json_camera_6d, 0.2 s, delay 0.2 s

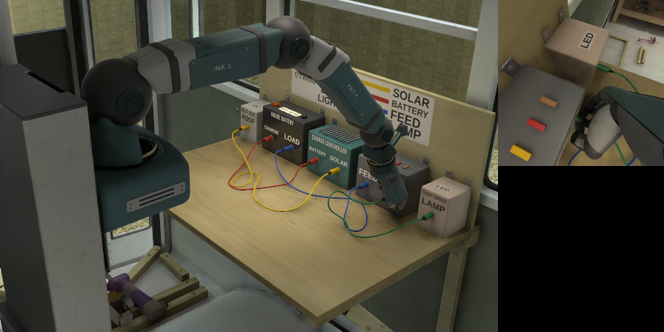R 345 82 1590, -3 35 94, 46 84 -30, 0, tips 17 37 105, 18 58 107, 7 45 63. Base. Camera 806, 1 -90 -44
{"arm": {"position": [0.345, 0.082, 1.590], "rotation": [0.890, -0.417, 0.186, 0.455, 0.840, -0.297], "gripper": 0.000, "thumb": [0.017, 0.037, 0.105], "index": [0.018, 0.058, 0.107], "middle": [0.007, 0.045, 0.063]}, "base": [0.000, 0.000, 0.000]}

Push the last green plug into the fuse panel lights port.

{"arm": {"position": [0.344, 0.082, 1.589], "rotation": [0.885, -0.425, 0.191, 0.464, 0.837, -0.291], "gripper": 0.000, "thumb": [0.020, 0.052, 0.095], "index": [0.022, 0.042, 0.097], "middle": [0.007, 0.045, 0.063]}, "base": [0.000, 0.000, -0.001]}
